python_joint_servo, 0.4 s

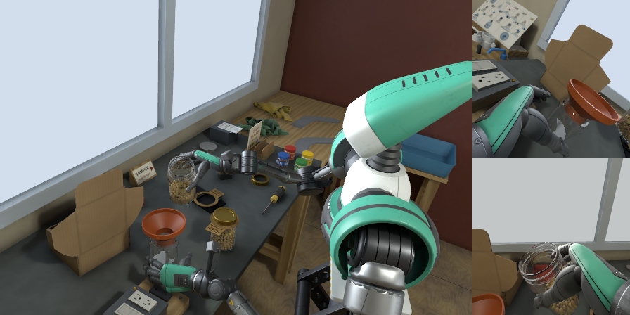R joints 27 32 -33 124 -9 -72 89, 558 -122 226, 63 35 -69, 73 -57 38, 85, tips 17 -5 125, 20 95 125, 4 95 125, -13 94 122, -27 90 109. L joints 3 37 -28 115 -2 -27 113, 510 94 88, 47 -80 -37, -86 -51 1, 96, tips 15 12 123, 21 -106 124, 4 -106 125, -13 -107 122, -28 -104 102. Torso joints 317. Base. Camera 232 819 862, 15 -86 -49, -97 -23 11
right.servo_j([0.478, 0.551, -0.579, 2.161, -0.154, -1.254, 1.553])
right.gripper.move(0.085)
right.move_thumb(0.017, -0.005, 0.125)
right.move_index(0.020, 0.095, 0.125)
right.move_middle(0.004, 0.095, 0.125)
right.move_ring(-0.013, 0.094, 0.122)
right.move_little(-0.027, 0.090, 0.109)
left.servo_j([0.053, 0.643, -0.486, 2.006, -0.042, -0.474, 1.973])
left.gripper.move(0.096)
left.move_thumb(0.015, 0.012, 0.123)
left.move_index(0.021, -0.106, 0.124)
left.move_middle(0.004, -0.106, 0.125)
left.move_ring(-0.013, -0.107, 0.122)
left.move_little(-0.028, -0.104, 0.102)
torso.move(0.317)
base.move(0.000, 0.000, 0.000)

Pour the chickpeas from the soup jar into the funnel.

right.servo_j([0.490, 0.414, -0.755, 2.072, -0.615, -1.451, 1.630])
right.gripper.move(0.070)
right.move_thumb(0.016, 0.040, 0.125)
right.move_index(0.021, 0.067, 0.125)
right.move_middle(0.004, 0.080, 0.124)
right.move_ring(-0.013, 0.088, 0.122)
left.servo_j([0.050, 0.642, -0.485, 2.008, -0.044, -0.474, 1.974])
